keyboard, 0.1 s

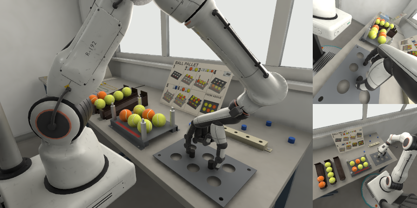R 139 400 508, -15 98 -14, -66 1 75, 62, tips 21 10 177, 21 123 178, 9 62 97, -14 57 87, -29 56 78. Base. Camera 436, -2 37 93, 100 4 0

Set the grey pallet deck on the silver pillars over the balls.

> a1 r16 w2 x15 thumb 0 -2 1 index 0 2 0 middle 0 0 -2 ring 0 0 -1 little 0 0 -1
